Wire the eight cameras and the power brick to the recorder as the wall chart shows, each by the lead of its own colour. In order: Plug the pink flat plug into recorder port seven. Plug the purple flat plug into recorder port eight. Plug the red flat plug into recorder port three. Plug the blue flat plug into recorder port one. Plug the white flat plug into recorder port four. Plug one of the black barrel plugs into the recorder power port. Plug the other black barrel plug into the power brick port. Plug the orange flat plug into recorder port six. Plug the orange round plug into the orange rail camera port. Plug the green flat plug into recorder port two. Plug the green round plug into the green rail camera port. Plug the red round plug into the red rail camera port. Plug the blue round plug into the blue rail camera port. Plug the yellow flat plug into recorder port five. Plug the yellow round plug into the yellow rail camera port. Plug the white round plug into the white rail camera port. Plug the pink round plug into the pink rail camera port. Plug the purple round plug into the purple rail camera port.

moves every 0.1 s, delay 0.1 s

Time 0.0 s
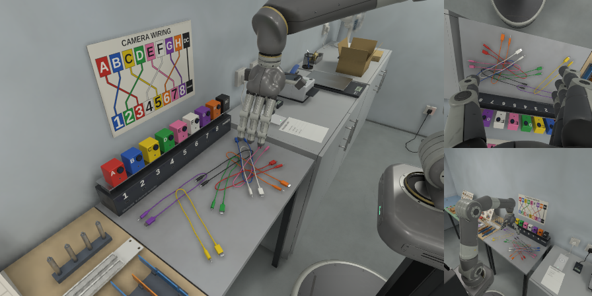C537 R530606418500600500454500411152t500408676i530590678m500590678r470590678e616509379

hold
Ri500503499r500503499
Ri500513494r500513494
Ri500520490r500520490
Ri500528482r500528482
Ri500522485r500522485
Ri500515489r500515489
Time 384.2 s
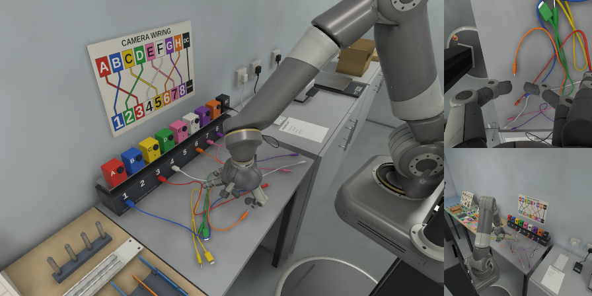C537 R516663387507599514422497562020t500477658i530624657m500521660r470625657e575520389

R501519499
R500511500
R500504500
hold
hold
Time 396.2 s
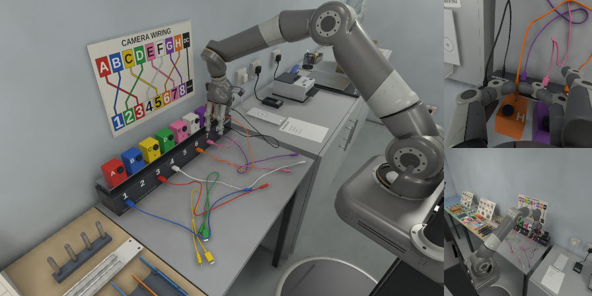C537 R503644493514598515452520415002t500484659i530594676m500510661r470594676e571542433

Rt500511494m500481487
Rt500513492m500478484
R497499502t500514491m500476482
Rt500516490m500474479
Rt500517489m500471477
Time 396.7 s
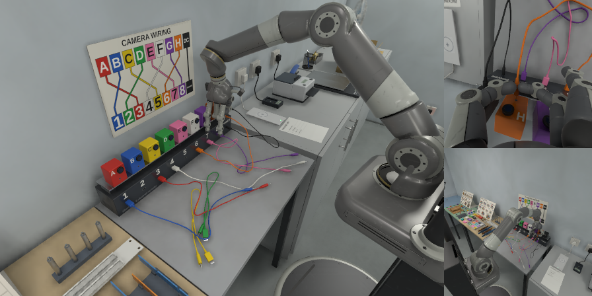C537 R503644493514598516452520415002t500485658i530594676m500510661r470594676e571542433

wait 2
R500499500
R503499498
R504500496
R504500496t500514491i500499501m500475481r500498501
R505498496501499502500t500511494i500495502m500480486r500495502
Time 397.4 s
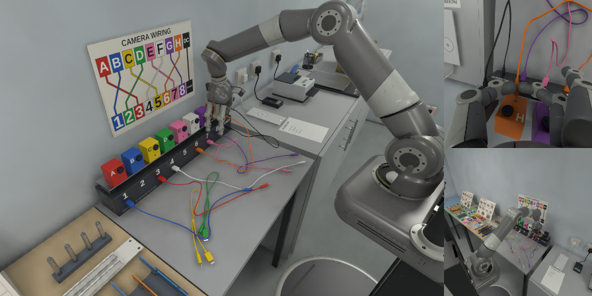C537 R504644491514598516452521415002t500485658i530594676m500510661r470594676e573540432

R507497495502499504500t500508496i500496502m500484490r500496502
R505497496502499503500i500498500r500499501
Ri500502499m500484489r500502499
hold
hold
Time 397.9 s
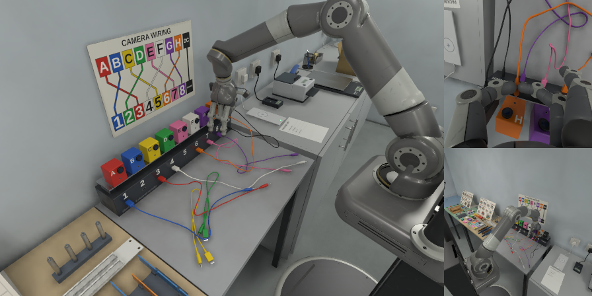C537 R505644490510598519452521415002t500484659i530592677m500510661r470592677e576536430

hold
hold
hold
R498500503499500497500
R496500505497501495500i500502499r500501500
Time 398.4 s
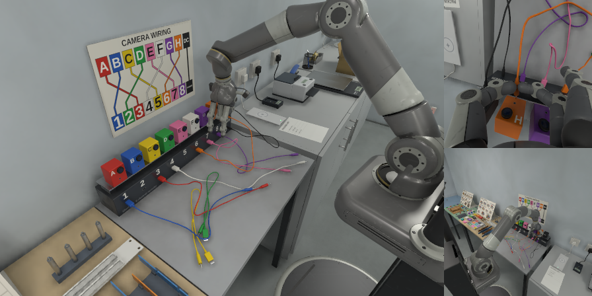C537 R506643490510598518452521415002t500484659i530593677m500510661r470593677e575537431

R494501505
R495501504
R497499503
R497500503
R497501503
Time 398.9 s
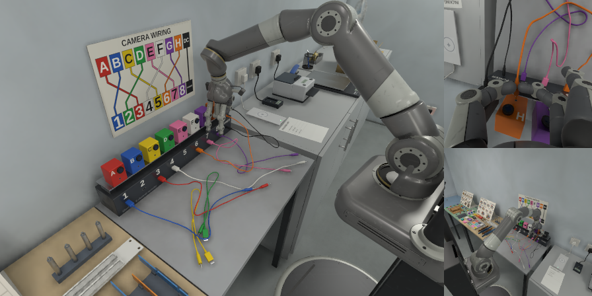C537 R503644493514598516453521414002t500484659i530594676m500510661r470594677e571541433

R497500503
Rt500509495m500483488
Rt500511494m500480486
Rt500512493m500478484
Rt500514492m500476482
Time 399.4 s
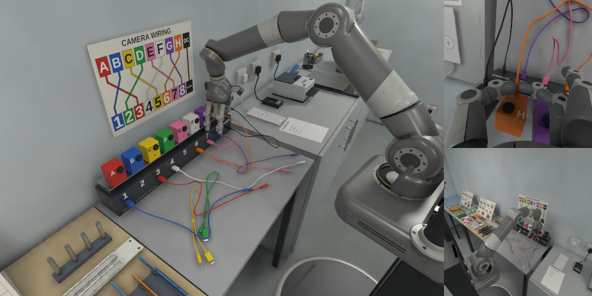C537 R502644493514598516453521414002t500485659i530594676m500510661r470594677e571542433

Rt500516490m500473479
Rt500517489m500471477
R499500501
R499499501
R499498501
R498498502
R497498503
R496498503
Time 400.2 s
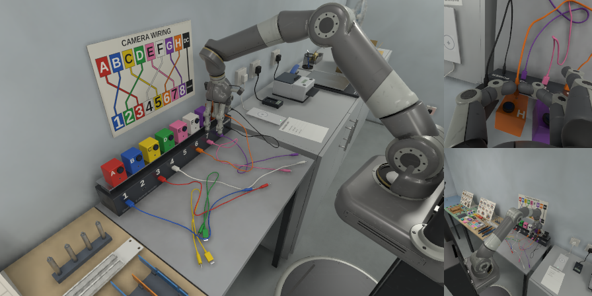C537 R502644493514598516453521414002t500485659i530594676m500510661r470594677e571542433

R495499504
R495499504
R494498505
hold
Rt500518488m500472479
hold
